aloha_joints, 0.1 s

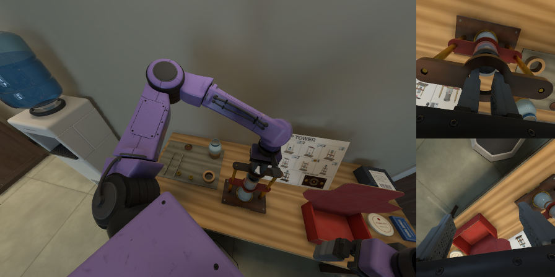R joints 151 57 62 142 -20 -100 105, 281 -159 414, 0 0 -100, 0 100 0, 94. L joints 122 33 58 111 -45 -82 120, 450 102 298, 0 0 -100, -51 86 0, 20. Torso joints 818. Base. Head 43 48. Camera 108 54 792, 49 46 -74, 68 -73 0
[2.127, 0.570, 1.007, 1.932, -0.793, -1.424, 2.097, 0.21, 2.637, 0.997, 1.080, 2.481, -0.352, -1.749, 1.839, 1.00, 0.818, 0.000, 0.000, 0.000, 0.751, 0.836]

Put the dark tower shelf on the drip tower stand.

[2.117, 0.566, 1.000, 1.932, -0.811, -1.408, 2.096, 0.25, 2.637, 0.997, 1.080, 2.481, -0.352, -1.749, 1.839, 1.00, 0.818, 0.000, 0.000, 0.000, 0.750, 0.837]
